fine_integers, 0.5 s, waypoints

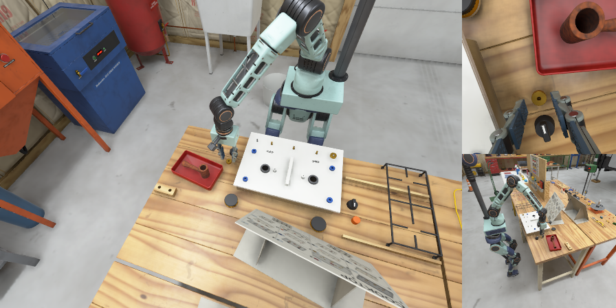R 443 -267 910, 0 0 -100, -2 -100 0, 40. Base. Camera 940 -48 1717, -52 -22 -82, -29 95 -6
44350,-26717,90976,-31401,251,56,4035,0,0,0

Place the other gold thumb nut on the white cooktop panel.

44350,-26697,88584,-31397,235,73,4035,1,-14,0
